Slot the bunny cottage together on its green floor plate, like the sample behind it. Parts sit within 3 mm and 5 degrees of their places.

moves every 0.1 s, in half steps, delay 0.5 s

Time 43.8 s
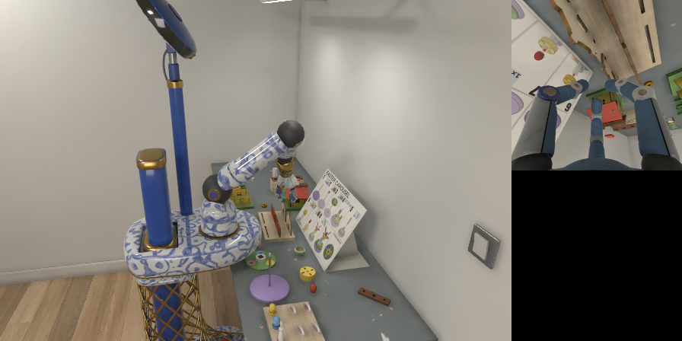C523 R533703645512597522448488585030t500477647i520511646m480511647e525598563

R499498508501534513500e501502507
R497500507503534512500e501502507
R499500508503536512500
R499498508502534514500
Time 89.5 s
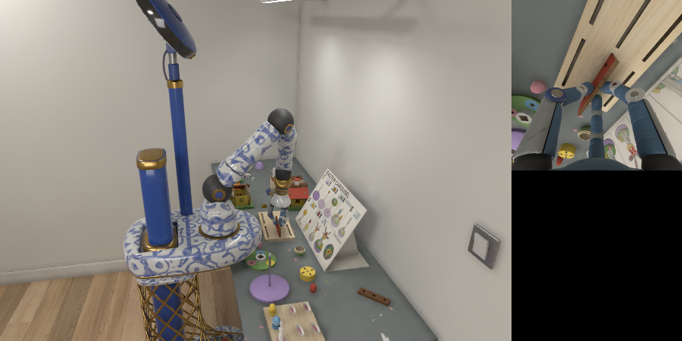C523 R521722625494600499599506513012t500486647i512507647m488507647e518591582

Rt500514494i487492490m515491492
Ri487491490
Ri488491491
hold
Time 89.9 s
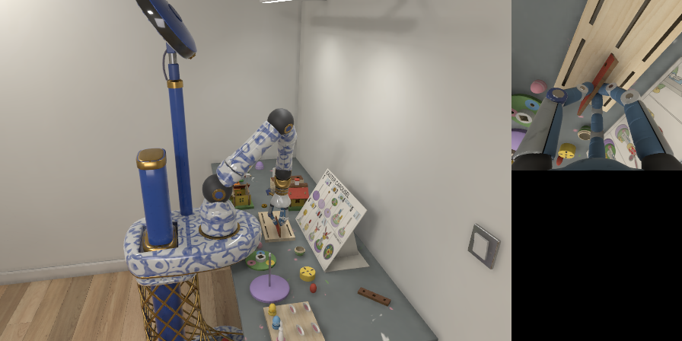C523 R521722625494600499599506513007t500486647i507505648m491506647e518591582

hold
R500490500
R500478500500498500500
R501466498500492500500
R501458498501486498500
R500460500502476495500
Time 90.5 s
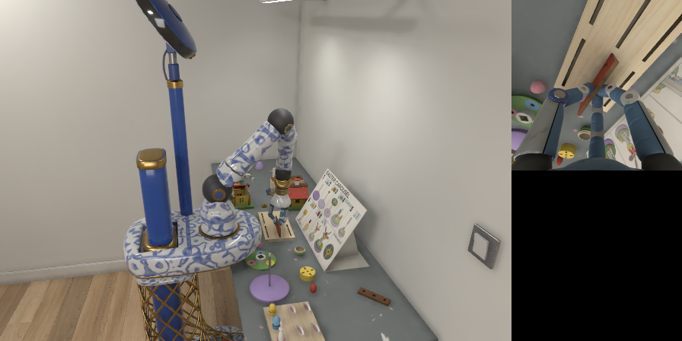C523 R521722625494600499599506513002t500488647i506505646m494505646e518591582

R498468499504468495500e485482476
R498474499504464495500e489488475
R500476500503462493500e487488479
R497478503503462493500e487488485
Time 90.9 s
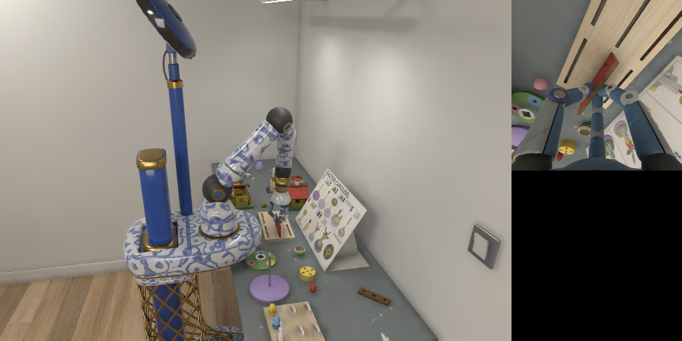C523 R521718625494600499599506516002t500488647i506505646m494505646e516589579

R496482505503462493500e488488488
R493488510503462493500
R488492517503462493500
R486494518503462493500
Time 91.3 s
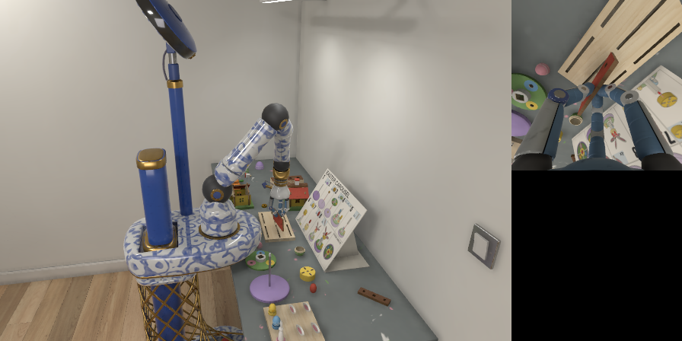C523 R521711625498600501593501536002t500488647i506505646m494505646e512585574

R486496518503462493500
R487496518503462493500
R487496520503462493500
R485496519503462493500
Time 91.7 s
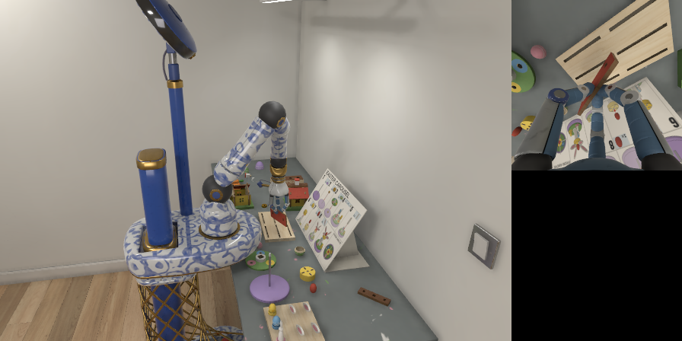C523 R520707627503600504579495561002t500488647i506505646m494505646e509583572

R486496518503462493500e503502503
R486496518503462493500e504502502
R487498518501464492500e503502503
R487496520501462492500e501502507
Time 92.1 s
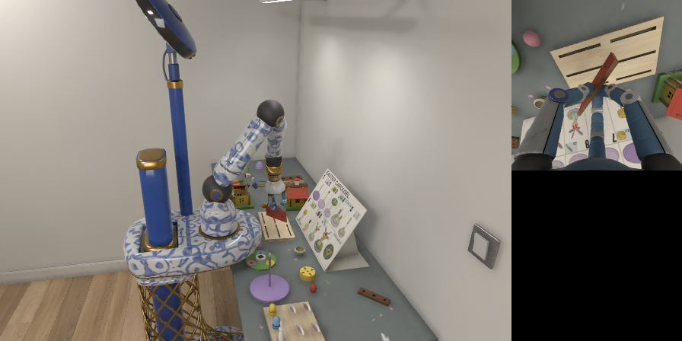C523 R517706631507599507558490581002t500488647i506505646m494505646e508582573

R487496520501462494500e502502505
R486496518501462494500e502502505
R486496518501462494500e503504503
R487496518501462492500e505504504
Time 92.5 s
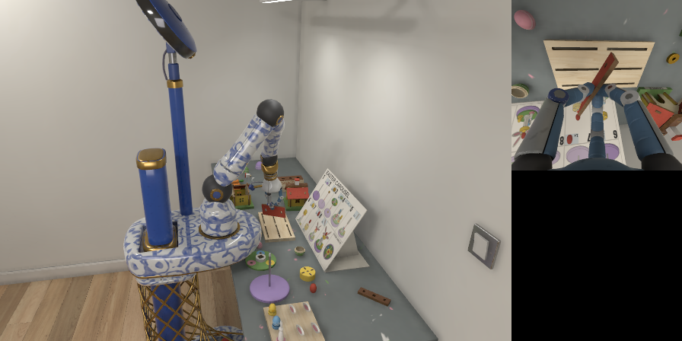C523 R514705635510599512533486593002t500488647i506505646m494505646e508582574

R487496518501462492500
R485496519499462493500
R487496520499462493500
R487496518499462493500
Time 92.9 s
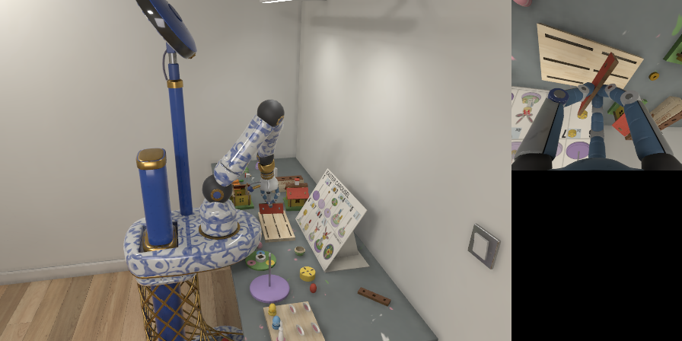C523 R512705639511598515505484599002t500488647i506505646m494505646e508582576

R487496518499462493500
R487496518499462493500
R487496518500464491500
R487496520500464491500
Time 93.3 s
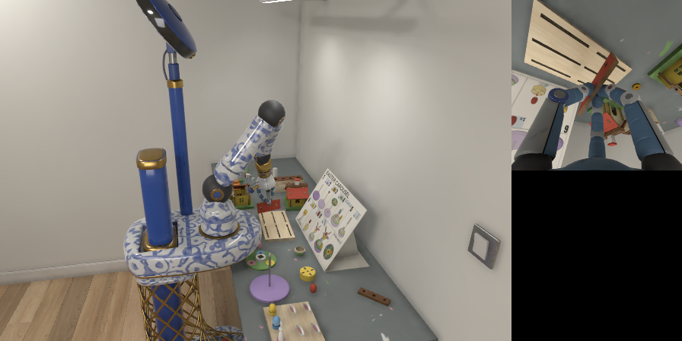C523 R509704643512598518476485596002t500488647i506505646m494505646e509583577

R487496520497462492500e512512508
R487496520497462492500e515516506
R487496518497462492500
R485494519497462492500
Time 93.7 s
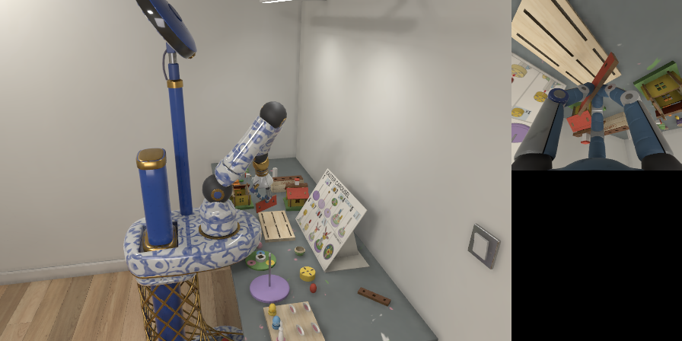C523 R506703647511597521449488585002t500488647i506505646m494505646e511585578

R485496519497462492500
R487496520497464492500
R487496520497462492500
R487496520497462492500
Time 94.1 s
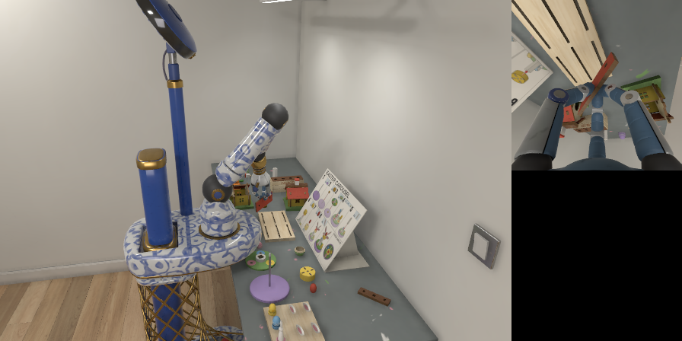C523 R503702652512597522427493568002t500488647i506505646m494505646e513587580

R487496520497462492500
R487496520496462494500
R486496522496462494500
R487494520494464493500e512518516
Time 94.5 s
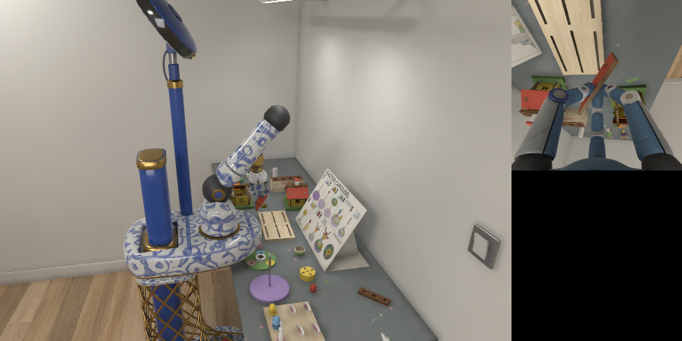C523 R500702656511597523411500545002t500488647i506505646m494505646e514589583

R485496519494464493500e512518518
R486496522494462493500e509518519
R487496520494462493500e508518521
R487496520492464492500
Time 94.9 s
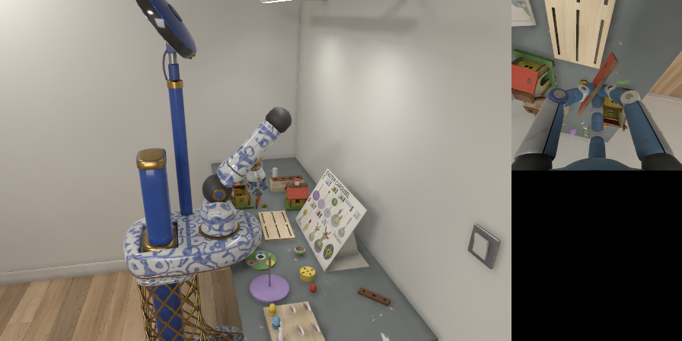C523 R497701660510597523402506518002t500488647i506505646m494505646e516592586

R487496520492464494500
R487496520491462496500
R487496520491462496500
R486496522491462496500
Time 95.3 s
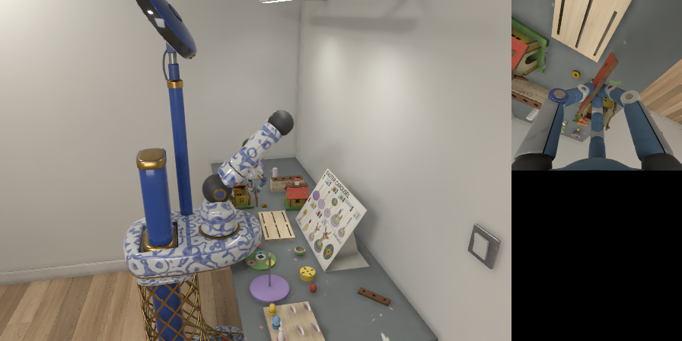C523 R494700665508597521401511489002t500488647i506505646m494505646e519595590

R486496522489464495500
R487496520488464497500
R487496518488464497500
R487496518487464499500e498528534
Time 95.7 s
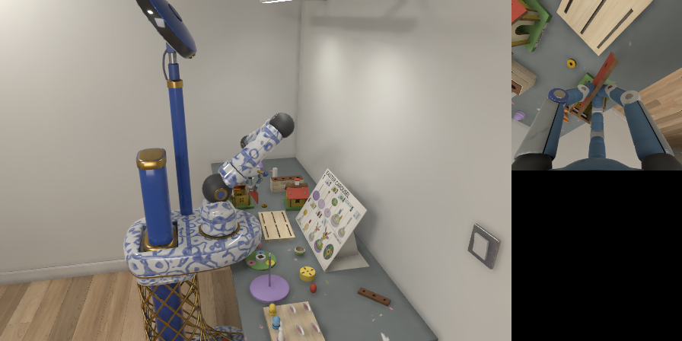C523 R491699669507598517408513462002t500488647i506505646m494505646e520599595

R487496520486464498500e497530536
R487496520485464500500
R487496520483466499500
R487496518483466499500
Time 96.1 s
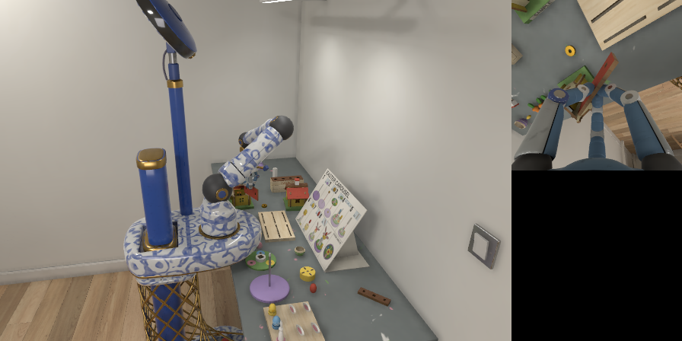C523 R488699674506599511423511438002t500488647i506505646m494505646e520604601

R487496518482466501500
R489496519481466503500
R487498520481466503500
R487500520479468502500
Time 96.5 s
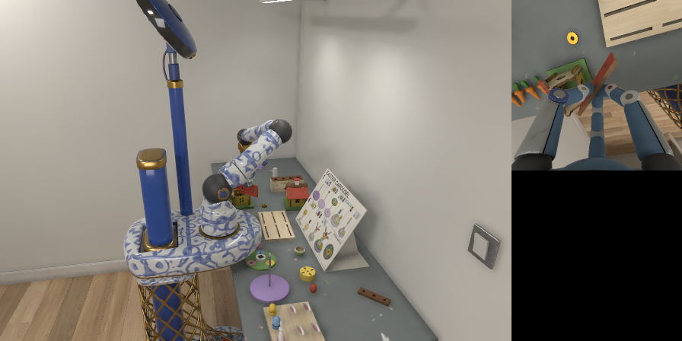C523 R485698678505600501442504418002t500488647i506505646m494505646e519609609

R487502520479468504500
R489508519479468504500
R489514519479470504500
R487520518476470505500
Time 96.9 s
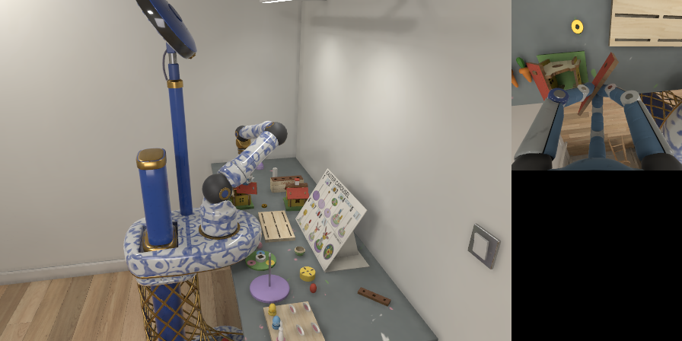C523 R482697681506599489465492407002t500488647i506505646m494505646e515615618

R487524518475470506500
R488526517478472505500
R491526516479476504500
R493522510485484504500
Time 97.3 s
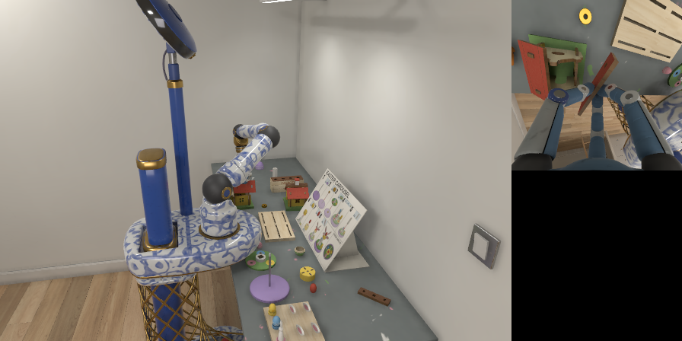C523 R480697685507596475488476404002t500488647i506505646m494505646e508621628

R495516506490490502500
hold
R498502499
hold
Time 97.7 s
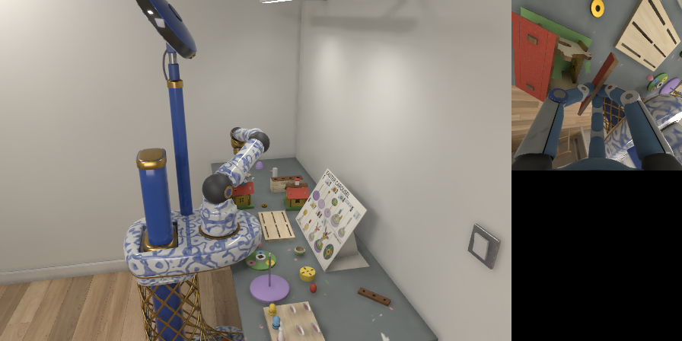C523 R477702689510591460510459409002t500488647i506505646m494505646e497631638

hold
hold
hold
hold
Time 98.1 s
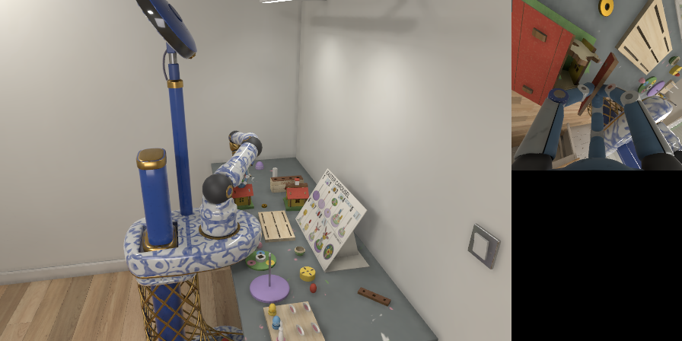C523 R476705690512587453518451414002t500488647i506505646m494505646e490637642

R499500502499500502500
R500502504499502502500
R499506506501504503500
R499506506501504503500
R498506505
R498506505
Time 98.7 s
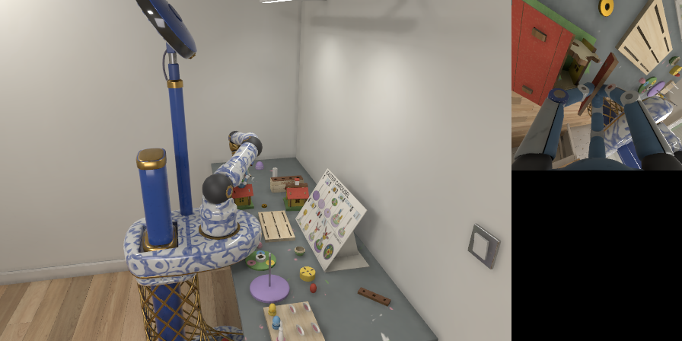C523 R476706690512588453518452414002t500488647i506505646m494505646e491637642

R498506505
R500506504
R500504504
hold
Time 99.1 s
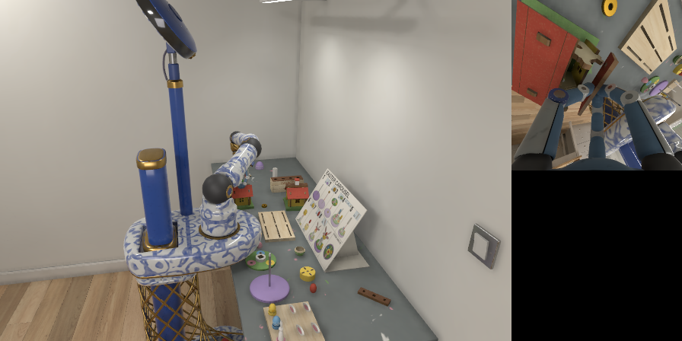C523 R476707691510588453517452414002t500488647i506505646m494505646e490638643

R500500500
hold
hold
R500500500505500502500t500511495i490493493m510493494
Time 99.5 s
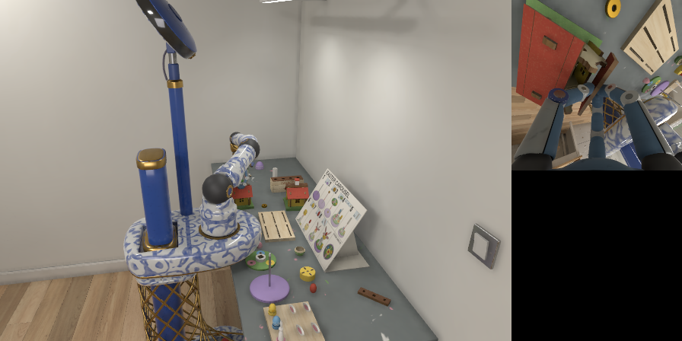C523 R476708693510588453517452414002t500488647i506505646m494505646e488640644

R500500500512500503500t500510496i492494495m508494495
R501502498514500504500t500509496i493494495m507494496e539488482
R500502500515500505500t500508496i494495496m506495496
R500502500518502504500
R500502500518502504500t500507496i495495496m505495496
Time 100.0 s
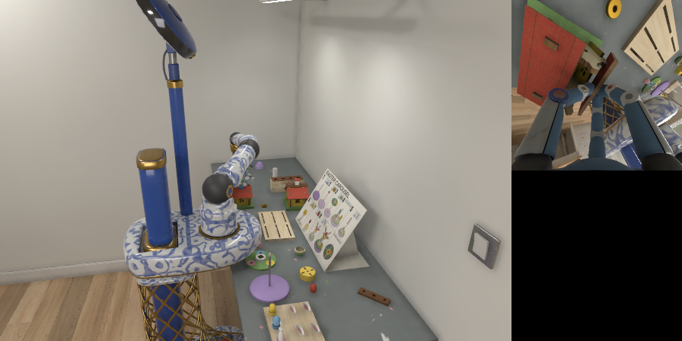C523 R476708693510588453517452414002t500488647i506505646m494505646e487640644

R500504500515500505500m505495497
R499502502514500504500
Rt500508497i495495497
R500502500m504495497
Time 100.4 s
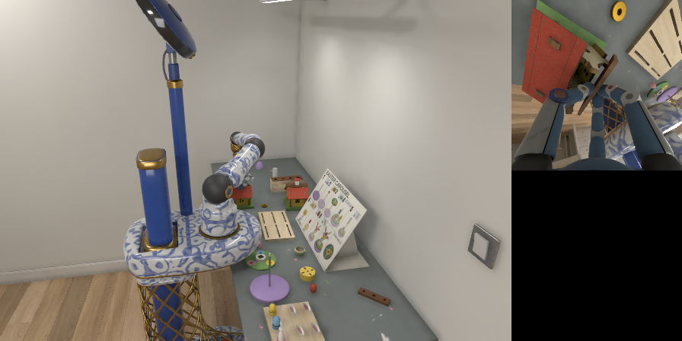C523 R476709693507592461518461410003t500487648i506506646m494506646e495637640

hold
hold
R500500500
hold
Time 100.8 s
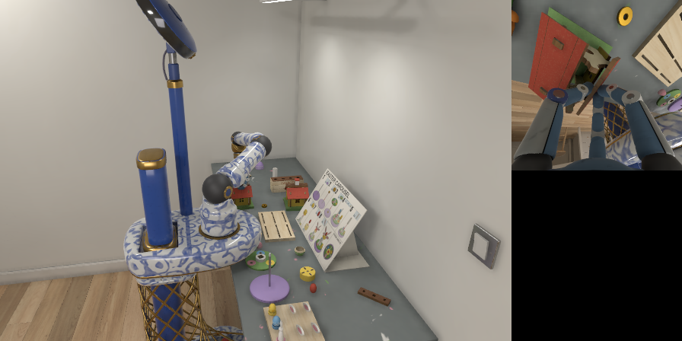C523 R476709693505596472519472406005t500486648i506506646m494506646e501634636

R500500500
hold
hold
hold
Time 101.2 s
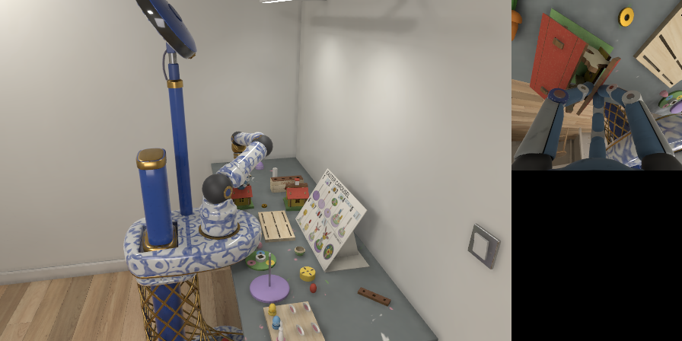C523 R476709693505596473519473406005t500487648i506507646m494507646e502633636

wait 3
Rt500506497i497495498m502495498
Rt500502498i503498499m497498499
Rt500498498i508501500m492501500
Rt500497499i509502500m491502501
Rt500497499i508502501m491502501
Rm495501501
Ri501500500m499500500
Ri499500500
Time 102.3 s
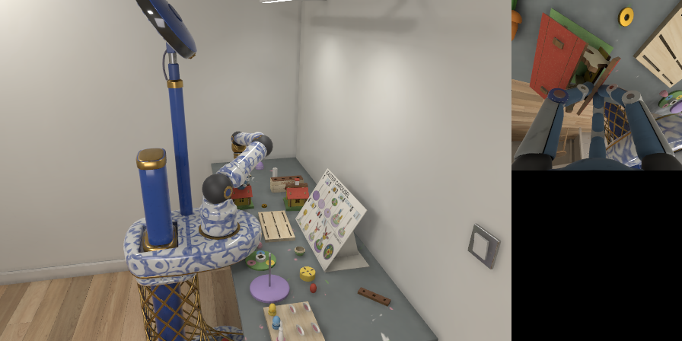C523 R476709693505596473519472406006t500486648i507507646m494507646e502633636

Rt500501500m501500500
hold
hold
R500498500
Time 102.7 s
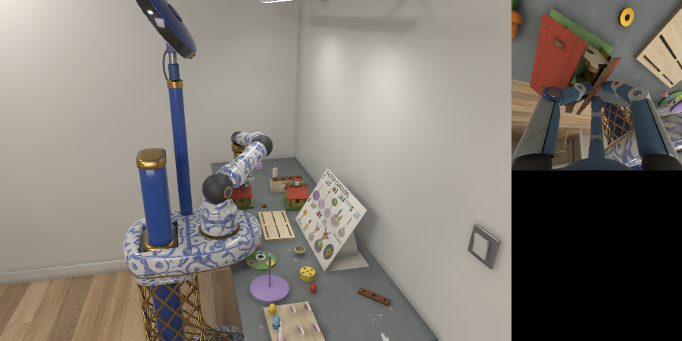C523 R475709694505596473519473406019t500483646i515509647m484508646e502633636

hold
R500494500
R499490502
R500484504
